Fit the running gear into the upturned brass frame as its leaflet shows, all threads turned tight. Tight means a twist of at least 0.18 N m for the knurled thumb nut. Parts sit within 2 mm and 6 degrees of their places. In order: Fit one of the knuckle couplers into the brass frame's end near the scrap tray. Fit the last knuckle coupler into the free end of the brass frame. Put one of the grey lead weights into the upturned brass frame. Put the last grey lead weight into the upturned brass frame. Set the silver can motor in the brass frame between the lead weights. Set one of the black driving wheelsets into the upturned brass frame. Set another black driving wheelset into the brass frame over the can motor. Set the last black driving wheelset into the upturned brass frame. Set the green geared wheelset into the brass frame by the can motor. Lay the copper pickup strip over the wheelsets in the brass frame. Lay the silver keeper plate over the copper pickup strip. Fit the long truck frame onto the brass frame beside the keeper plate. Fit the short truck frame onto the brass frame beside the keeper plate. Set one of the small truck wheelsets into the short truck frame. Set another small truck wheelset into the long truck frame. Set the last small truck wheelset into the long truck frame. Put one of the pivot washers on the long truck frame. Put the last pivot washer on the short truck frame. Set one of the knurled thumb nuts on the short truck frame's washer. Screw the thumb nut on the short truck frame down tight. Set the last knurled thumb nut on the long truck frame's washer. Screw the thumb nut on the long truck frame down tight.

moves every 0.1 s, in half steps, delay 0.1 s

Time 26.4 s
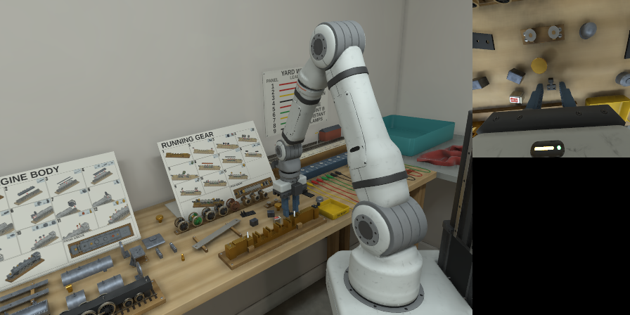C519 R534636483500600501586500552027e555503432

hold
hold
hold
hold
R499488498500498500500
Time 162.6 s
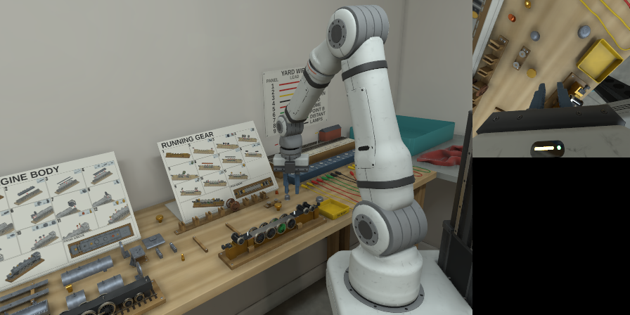C519 R534617488500600500599500485023e560498422

R467526559501428502500
R467536559501430502500
R469542554500436500500
R475540546500444500500
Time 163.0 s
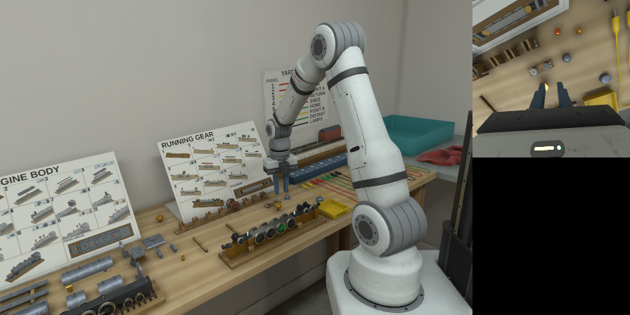C519 R527625500500600500593500536023e553505436

R483530531502462499500
R490520516503480501500
R497510505501492502500
R501502502500498500500
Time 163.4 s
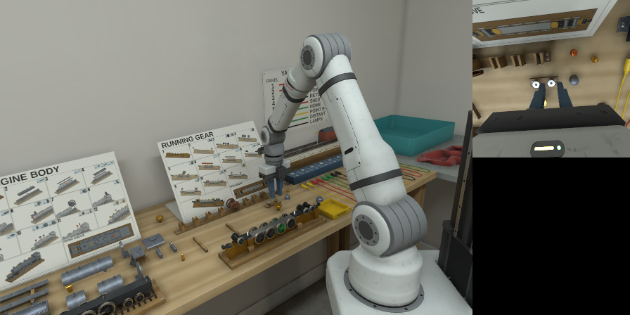C519 R524630505499600500584500554023e551508441

hold
hold
hold
R500506500
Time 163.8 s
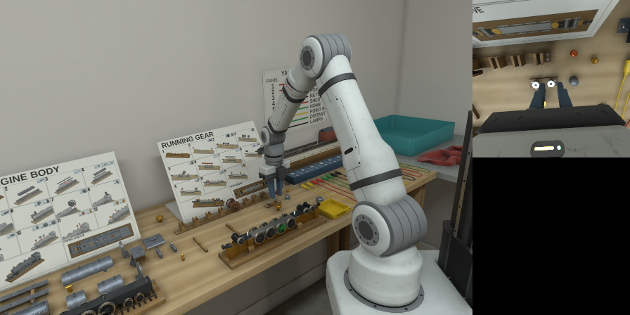C519 R524629505500600500584500554023e551508441

R498512501
R498514501
R500514500
R500512500
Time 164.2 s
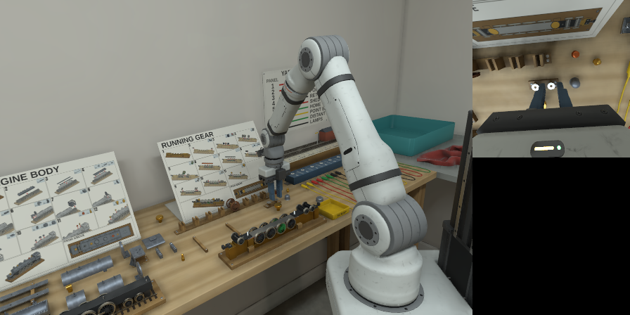C519 R524632505500600500584500554023e550509443

R500508500
hold
hold
R500498500500500500477
hold
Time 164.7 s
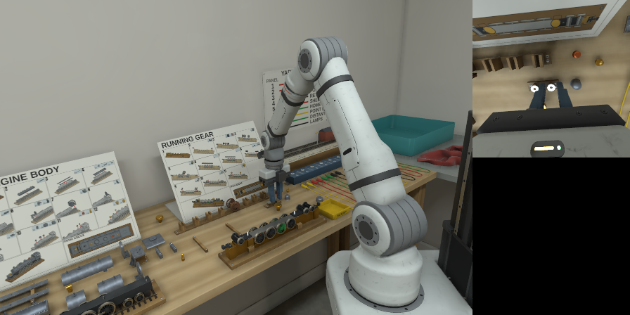C519 R524633505500600500584500553023e550510443

R500500500
hold
hold
hold
R501488496
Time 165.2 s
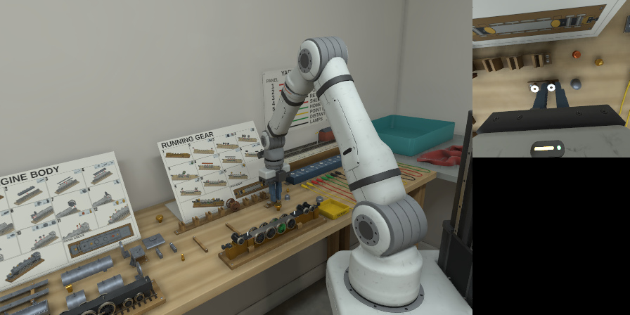C519 R524633505500600500584500553015e550510443

R504472486
R508452460
R512442433
R516440408
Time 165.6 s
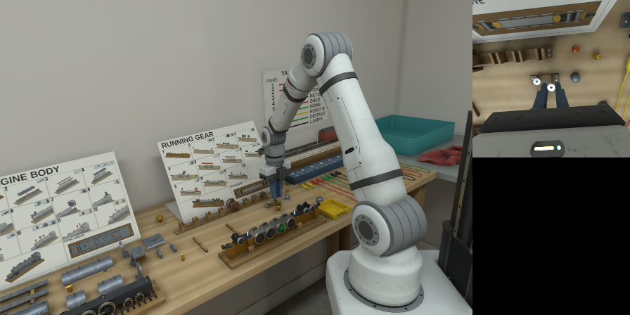C519 R525626499500600501584500554015e553503433

R521448396
R521468390
R521488390
R519498397
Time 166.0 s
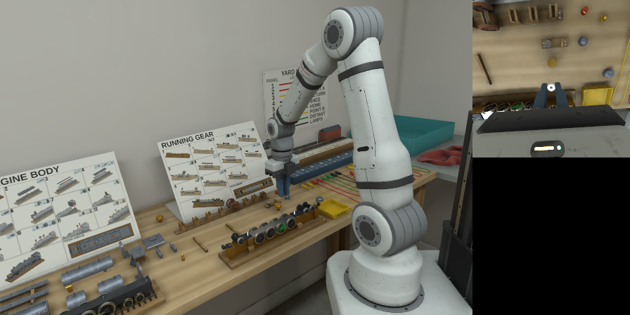C519 R530617476499600501585500553015e561495412

R517502410
R512508439
R507512468
R503510489
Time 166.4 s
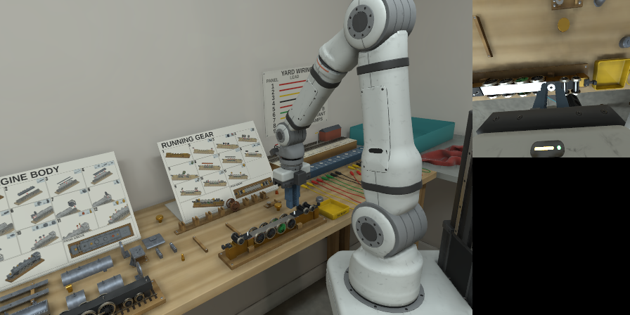C519 R533618460500600501585500553015e565494403

hold
hold
hold
hold
R500504500
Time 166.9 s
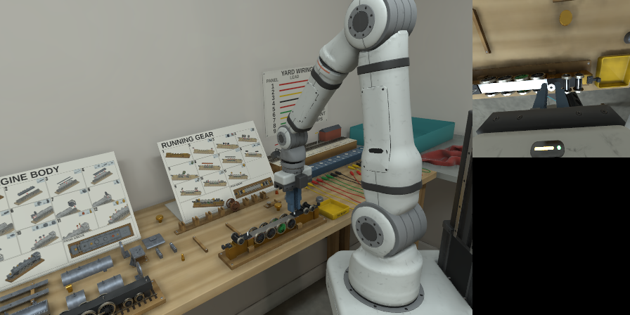C519 R533619459500600500585500553015e565494403

R500510500
R500510500
hold
hold
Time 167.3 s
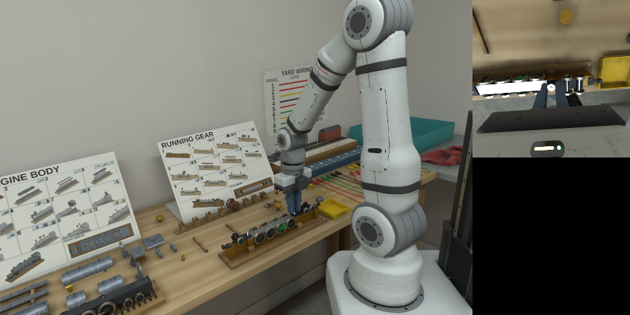C519 R533621459500600500585500553015e564494404

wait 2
R500506500
R500510500
hold
R500502500500500500510
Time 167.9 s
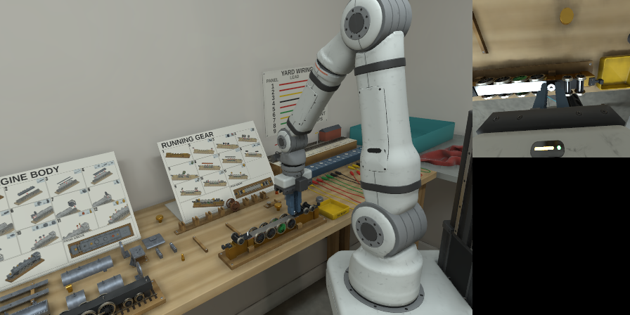C519 R533622459500600500585500553015e564494405

R500500500500500500506
hold
hold
hold
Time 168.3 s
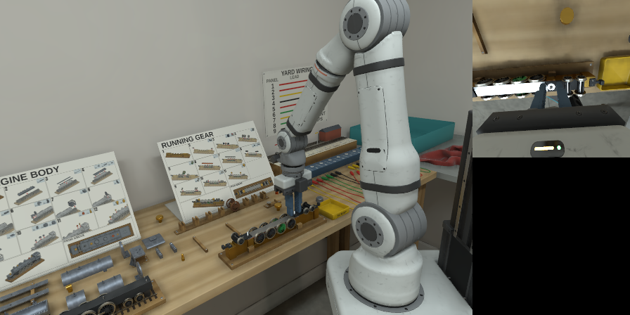C519 R533622459500600500585500553025e563494405

hold
hold
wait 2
R500490500
R500480500500500500503
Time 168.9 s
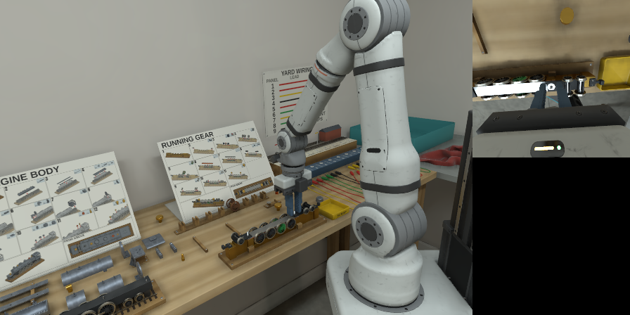C519 R533622459500600500585500553021e564494405

R500476500
R498480507
R488488529
R479496553
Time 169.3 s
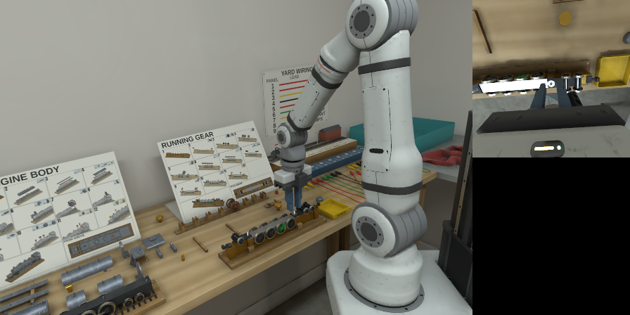C519 R532617461500600500584500554021e565494403

R468500578
R462502596
R460514603
R460530603
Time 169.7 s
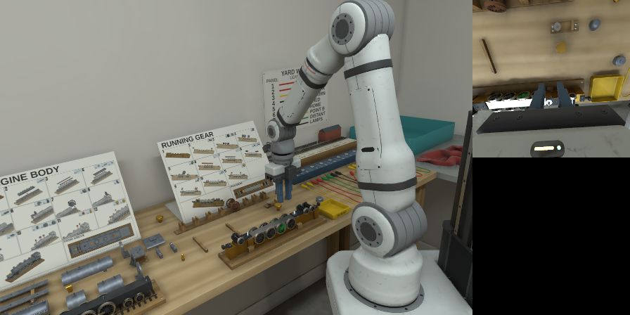C519 R525617478500600500585500553024e557498420

R462542596
R466548585
R479542557
R489532531
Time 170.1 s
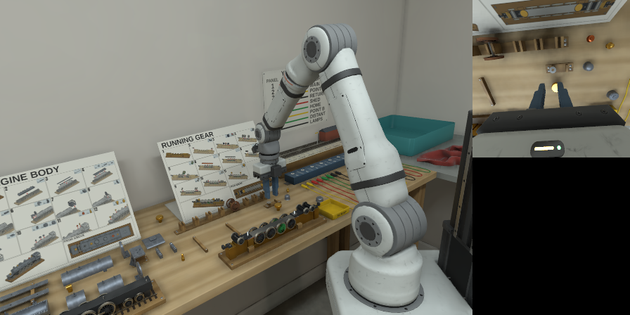C519 R518626498500600500584500554024e549507437

R497516511
hold
hold
hold
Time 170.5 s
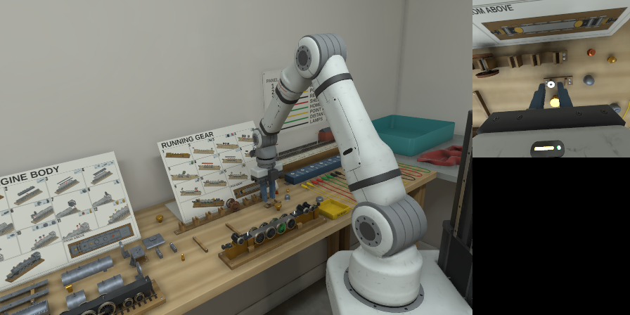C519 R517630500500600500584500553024e548508439

hold
R500506500
R500512500
R500514500
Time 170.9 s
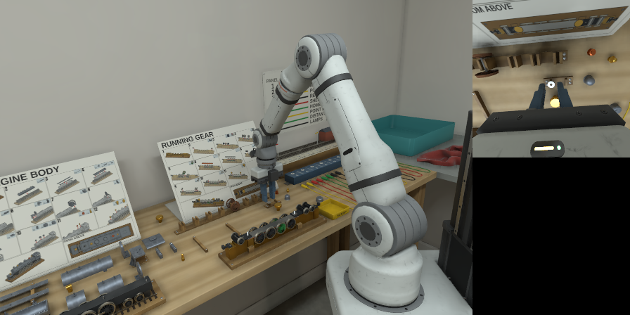C519 R517631500500600500584500553024e547508440

R500514500
R500510500
R500506500
hold
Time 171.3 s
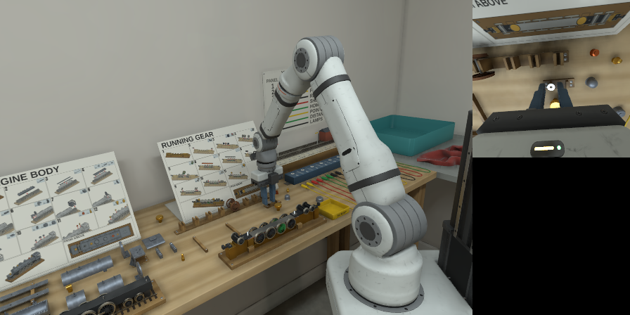C519 R517633500500600500584500553024e547509441

hold
R500500500500500500476
hold
hold
hold
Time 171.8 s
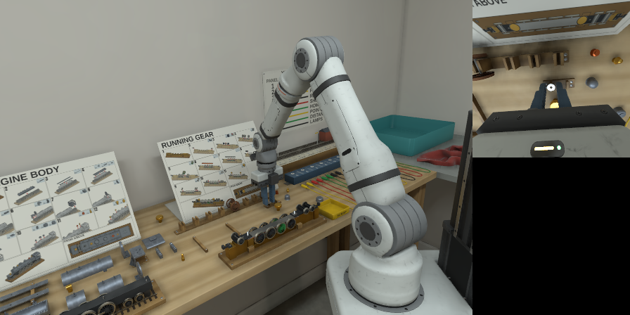C519 R517633500500600500584500553016e547509441

hold
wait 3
R499488496
R496474487
R488456464
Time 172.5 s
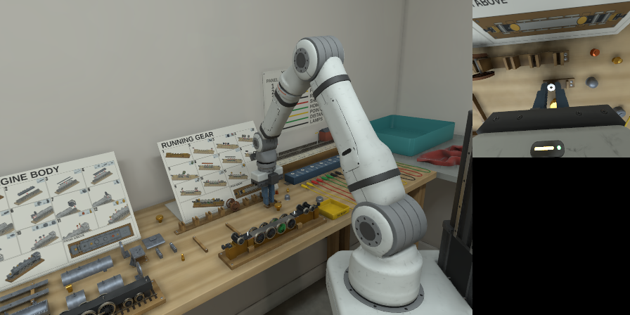C519 R517632500500600500584500553015e547508439

R480446439
R473444416
R468452403
R467470397
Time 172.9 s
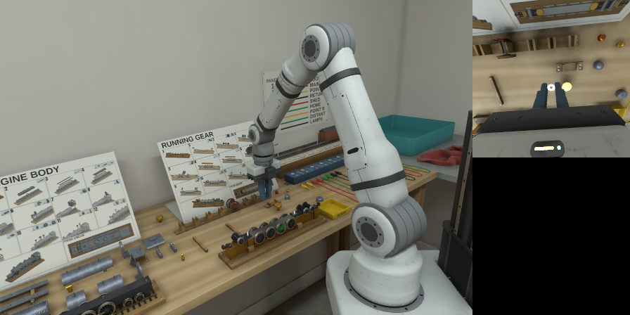C519 R512620485500600501584500553015e550500423

R466488395
R466498395
R466502395
R466502395
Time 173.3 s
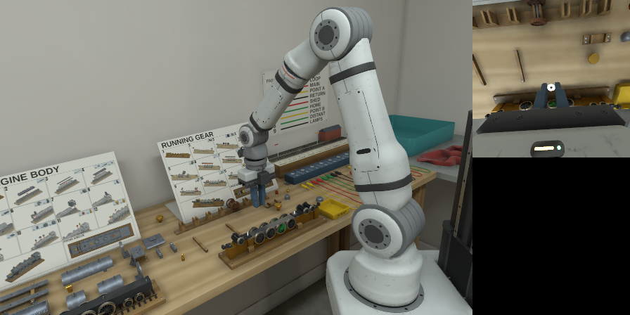C519 R505618463500600501585500553015e552497411

R466500395
R468500403
R473502416
R480504445
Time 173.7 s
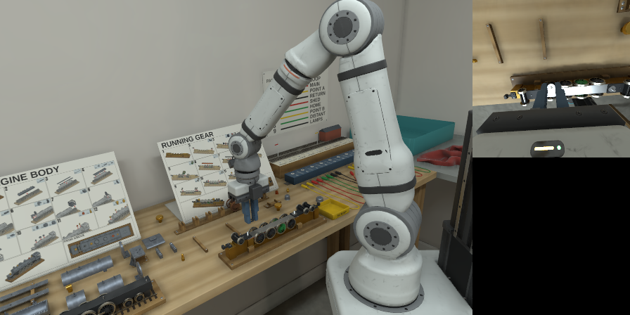C519 R498618441500600501584500553015e554495403

R488506470
R496506489
hold
R500500500
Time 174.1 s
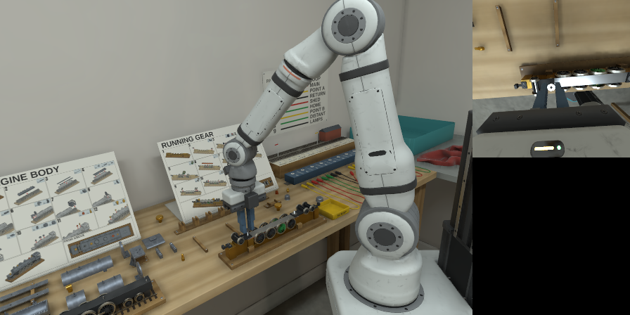C519 R496619435499600500585500553015e553495402

hold
hold
R500504500
R500510500
hold
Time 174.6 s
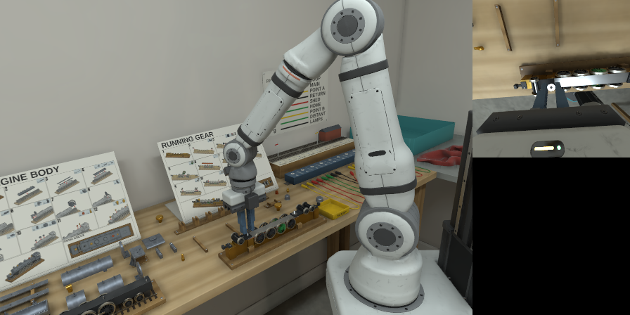C519 R496620435500600500584500553015e552495403

R500504500
R500502500
hold
hold
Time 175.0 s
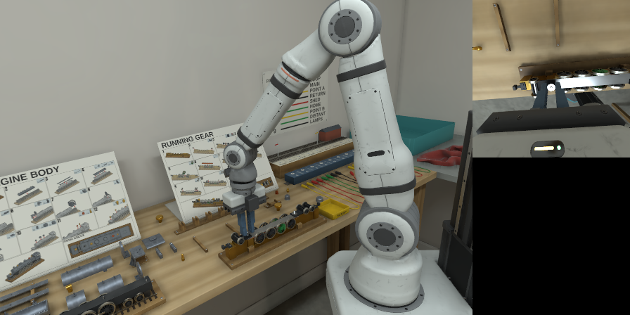C519 R496621435499600500584501553015e552495403

hold
R500504500
R500508500
R500506500
R500502500500500500510
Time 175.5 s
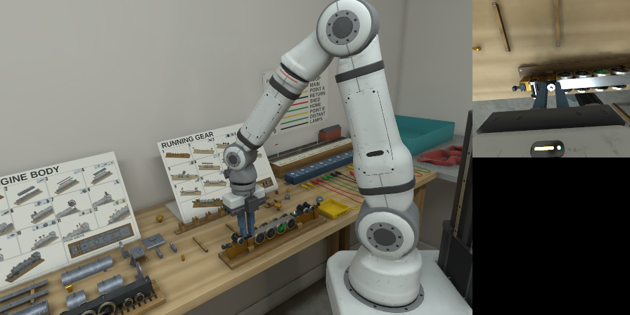C519 R496622435499600500584501553015e551496403

R500500500500500500506
hold
hold
hold
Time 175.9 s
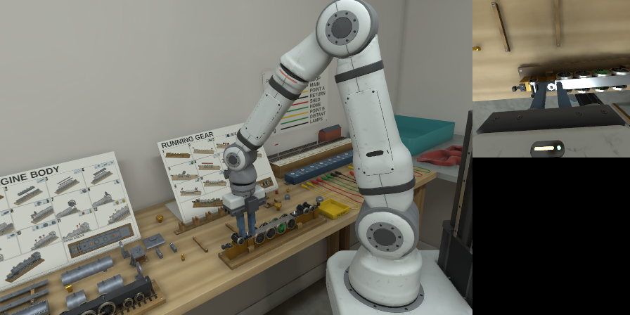C519 R496622435499600500584501553021e551496403

hold
R500488500
R500472500500500500514
R499454503
R492442507500496500500
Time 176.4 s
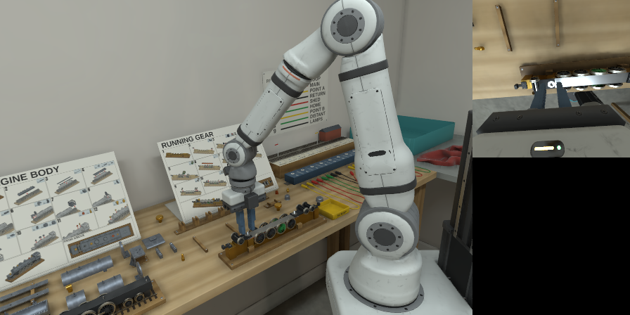C519 R495616435499600500584501554029e555495401

R471436520500490500500
R446440534500482500500
R426460549499474498500
R415480557500470500500
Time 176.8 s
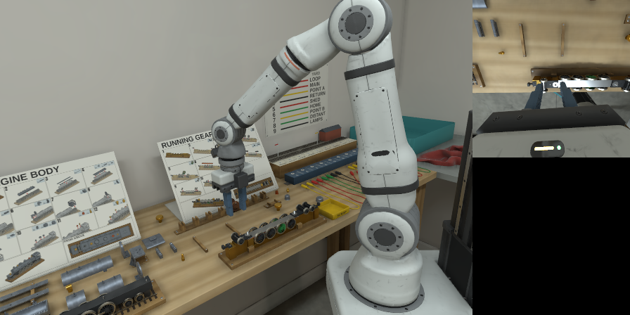C519 R485604442500600500577500564035e552495403

R410494561500470500500
R410498561500470500500
R408500561500468500500
R408500561501468502500
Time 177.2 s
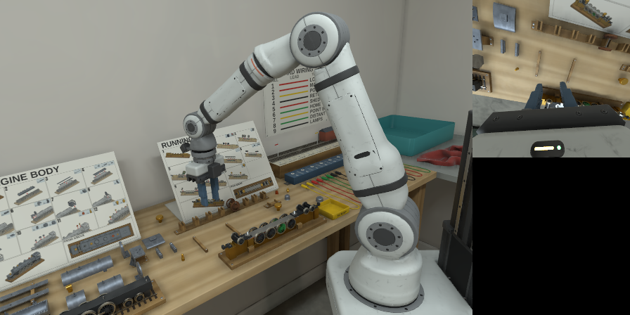C519 R465603455500600499560500580035e536502413

R410500561501468502500
R410500561501468502500
R408502561501468502500
R408502561501468502500
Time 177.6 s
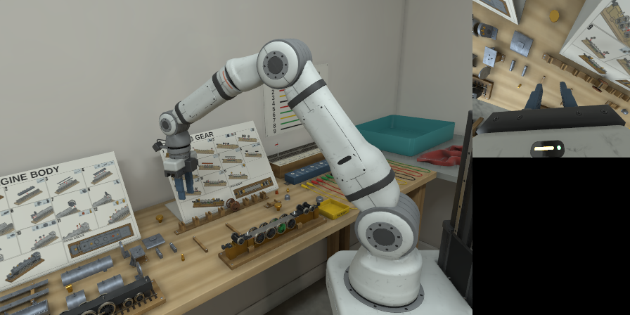C519 R446603468500600499539501592035e520513423

R408500561501470502500
R410500561503470501500
R417500556503470501500
R428500549501474502500
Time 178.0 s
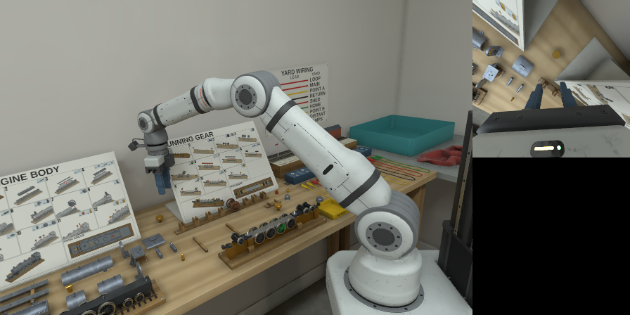C519 R427603481500600500516500599035e505530433

R452498533501484502500
R474498517501492502500
R491496505
hold
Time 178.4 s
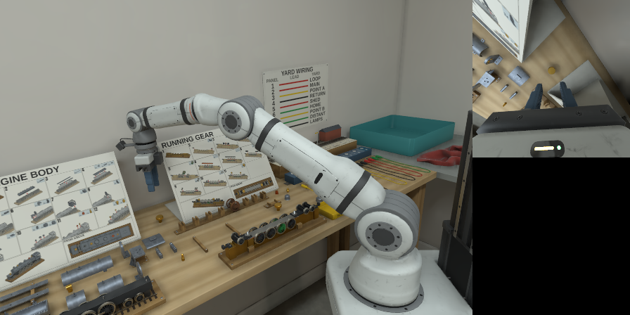C519 R420603486499600500508500600035e499540437

R501500502500500500500
hold
R500500500
hold
hold
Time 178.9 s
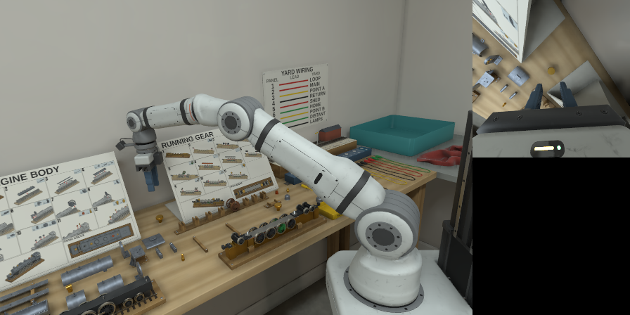C519 R420603486499600500508500600035e499540437

R500508500
R499518503
R499538503
R501556502
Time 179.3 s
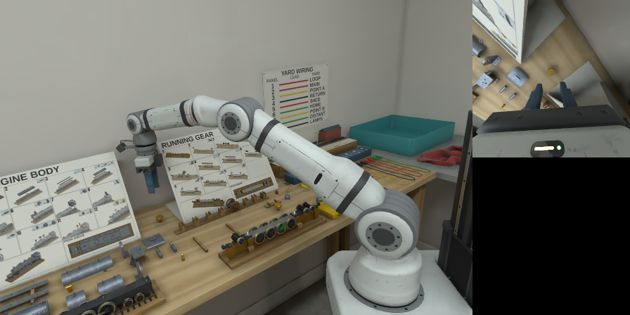C519 R419608486499600500508500600035e498541438

R502566499
R502564499
R500564500
R500562500
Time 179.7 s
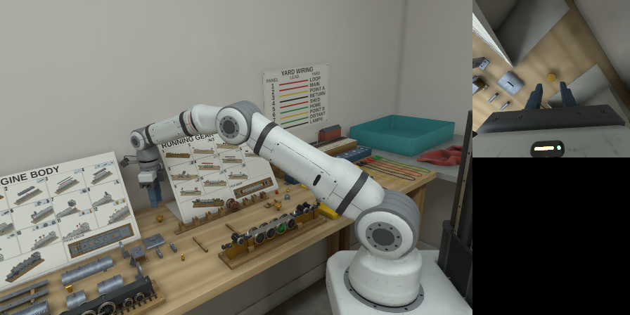C519 R419622486499600500508500600035e497544438

R500546500
R500524500
R502510499
hold
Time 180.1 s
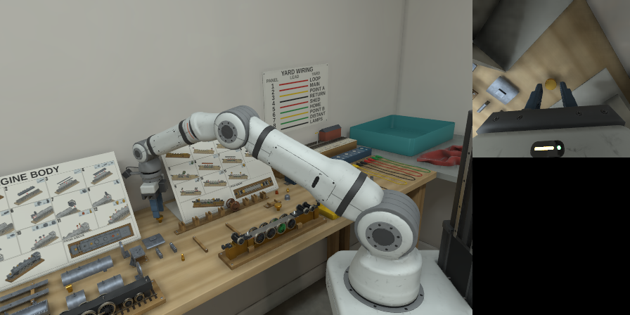C519 R420629486499600500508500600035e496546439

hold
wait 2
R500506500
R498512501
R499516498
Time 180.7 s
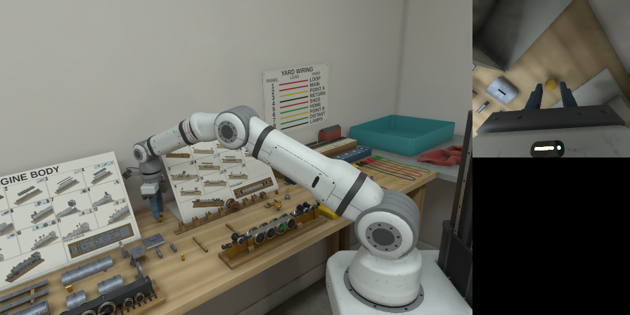C519 R419630486499600500508500600035e496547439

R499516498
R500512500
R501506502
R500502500
